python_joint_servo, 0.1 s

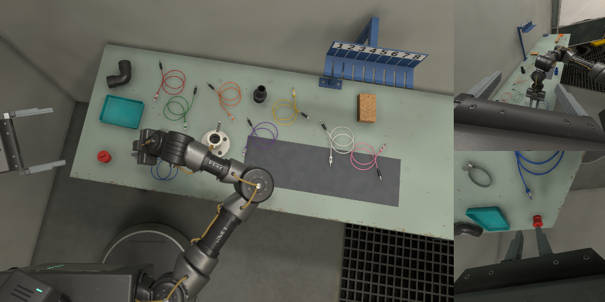R joints 95 41 -76 115 -65 13 83, 506 -106 132, 11 62 -78, -99 6 -10, 26. L joints 118 25 -49 104 -67 11 -79, 445 -19 503, 31 -88 -36, -92 -17 -37, 110. Torso joints 621. Base. Camera 242 -413 1251, 23 0 -97, 1 -100 0
right.servo_j([1.656, 0.723, -1.320, 2.011, -1.127, 0.218, 1.448])
right.gripper.move(0.026)
left.servo_j([2.057, 0.439, -0.850, 1.817, -1.165, 0.195, -1.373])
left.gripper.move(0.110)
torso.move(0.621)
base.move(0.000, 0.000, 0.000)

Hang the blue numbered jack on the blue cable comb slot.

right.servo_j([1.605, 0.653, -1.386, 1.937, -1.160, 0.220, 1.340])
